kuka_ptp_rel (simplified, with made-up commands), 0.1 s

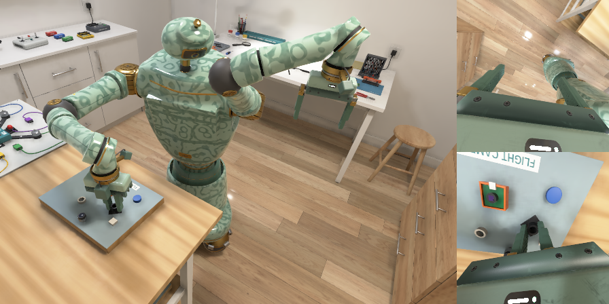R joints 107 15 -81 81 -134 121 16, 586 -47 44, 1 1 -100, -14 99 1, 21. L joints 144 -12 65 97 -13 147 18, 338 460 328, 0 0 -100, 0 -100 0, 110. Torso joints 158. Base. Camera 1012 351 694, -76 -14 -63, -26 96 9

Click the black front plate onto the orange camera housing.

R: PTP_REL {A1 0.50, A2 1.16, A3 0.73, A4 1.82, A5 -0.22, A6 1.54, A7 3.84}
R: GRIP(11.0)
L: PTP_REL {A1 0.00, A2 -0.08, A3 0.00, A4 0.02, A5 -0.04, A6 0.02, A7 0.02}
